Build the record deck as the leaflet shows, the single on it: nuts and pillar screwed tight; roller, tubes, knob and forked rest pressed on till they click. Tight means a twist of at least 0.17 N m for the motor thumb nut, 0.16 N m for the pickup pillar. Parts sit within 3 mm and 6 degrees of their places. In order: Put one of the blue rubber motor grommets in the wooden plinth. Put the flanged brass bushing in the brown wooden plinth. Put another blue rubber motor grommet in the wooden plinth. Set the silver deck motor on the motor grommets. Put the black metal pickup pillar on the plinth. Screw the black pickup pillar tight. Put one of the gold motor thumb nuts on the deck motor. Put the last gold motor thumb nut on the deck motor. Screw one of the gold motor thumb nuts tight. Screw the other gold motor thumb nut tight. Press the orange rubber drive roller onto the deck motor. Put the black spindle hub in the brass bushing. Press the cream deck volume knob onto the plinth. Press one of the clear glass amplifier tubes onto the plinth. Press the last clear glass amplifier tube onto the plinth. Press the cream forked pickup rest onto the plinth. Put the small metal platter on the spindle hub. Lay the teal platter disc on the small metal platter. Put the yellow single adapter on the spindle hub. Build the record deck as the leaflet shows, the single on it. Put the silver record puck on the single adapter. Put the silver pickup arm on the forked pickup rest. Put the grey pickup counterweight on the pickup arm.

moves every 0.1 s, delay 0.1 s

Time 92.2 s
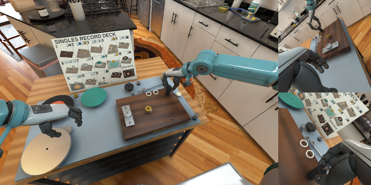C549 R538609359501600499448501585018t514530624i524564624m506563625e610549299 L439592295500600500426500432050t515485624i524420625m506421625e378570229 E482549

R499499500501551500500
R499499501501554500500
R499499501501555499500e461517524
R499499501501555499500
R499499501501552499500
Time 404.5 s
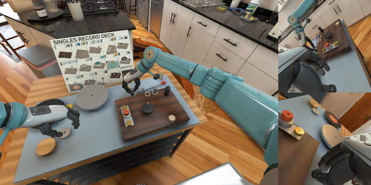C549 R490613362500600501401500490012t515534623i524561625m506561625e564562318 L439593294500600500427500432034t515478624i524429625m506429625e374564228 E482549

R519468497499513500500t503528487i498484494m499485493
R523475496500516500500t504531485i496483493m499484492
R524483496500517501500t504532485i496483493
R524492496500517501500t504531485m499483492
R524499496499516500500
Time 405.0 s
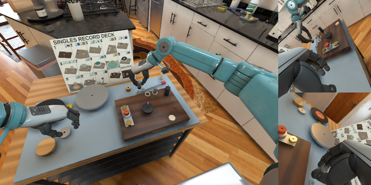C549 R502602360500600501402500518012t515534623i524560625m507561625e583557315 L439592294500600500427500432034t515478624i524429625m506429625e374563228 E482549

R522508495499515500500
R519514496500513500500
R513516497500509500500
R507514499
R502509500500501500500
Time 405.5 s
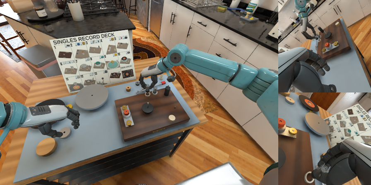C549 R510608358500600500407500537011t515534623i524560625m507561625e592559310 L439592294500600500427500431034t515478624i524429625m506429625e374563228 E482549

hold
hold
hold
R501502500500500502500
R502503500500500505500
R502503500501500505500
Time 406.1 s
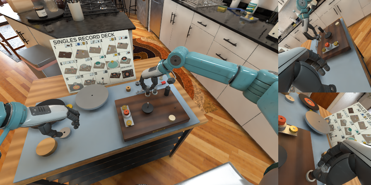C549 R511609358498600500407498537011t515534623i524560625m507561625e593560309 L439592294500600500427500432034t515478624i524429625m506429625e374563228 E482549

R502503499500500504500
R500504499
R500505500
R500505500
R500505500
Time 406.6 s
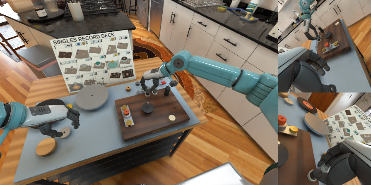C549 R511611358493600500408493537011t515534623i524560625m507561625e594562307 L439592294500600500427500432034t515478624i524429625m506429625e374563228 E482549

hold
hold
R500500500
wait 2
R500502500e501497500
R500503500
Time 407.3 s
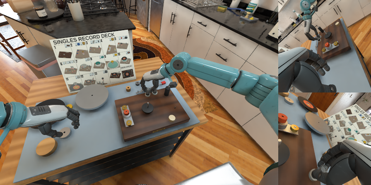C549 R511613358493600500407493537011t515534623i524560625m507561625e594562307 L439593294500600500427500432034t515478624i524429625m506429625e374563228 E482549

R500505500
R500506500
R500508500500500500500
R500510499
R501512499
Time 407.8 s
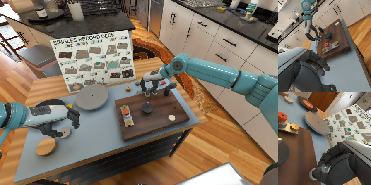C549 R511614359492600501408492538011t515534623i524560625m507561625e594562308 L439593294500600500427500432034t515478624i524429625m506429625e374564228 E482549

hold
R500512500
R500511500
R501507499
R501503499
R500500500
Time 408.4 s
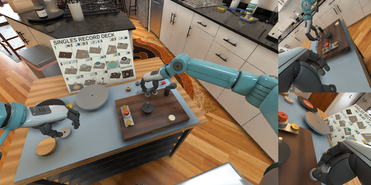C549 R511614358492600501408493537011t515534623i524560625m507561625e594562307 L439593294500600500427500432034t515478624i524429625m506429625e374564228 E482549

R500497500
R500497500
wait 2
R500499500t502517494i498491497m499491496
Rt500499500i500499500m500499500
R500500500i500501500m500501500
Rt500499500i500501500m500502500
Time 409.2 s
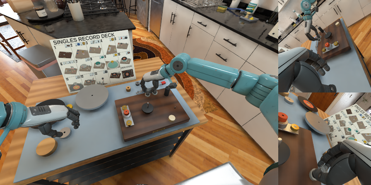C549 R511613358493600501408493537014t515532623i524561625m507562626e594562307 L439593294500600500427500432034t515478624i524429625m506429625e374564228 E482549

Rt500499500i500502500m500502500
Rt500498500i500503500m500503500
Rt500497499i500504499m500504499
Rt500497500i500502500m500502500
Ri500502500m500501500
Rt500498501i499501500
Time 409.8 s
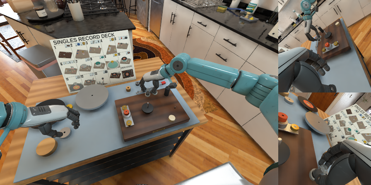C549 R511613358493600501408493537024t515528624i524566625m507567625e594562307 L439593294500600500427500432034t515478624i524429625m506429625e374564228 E482549

R500501500
hold
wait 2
R500490499t500495500i500505500m500505500
R500480500t500498500i500502500m500502500
R501475502500501500500
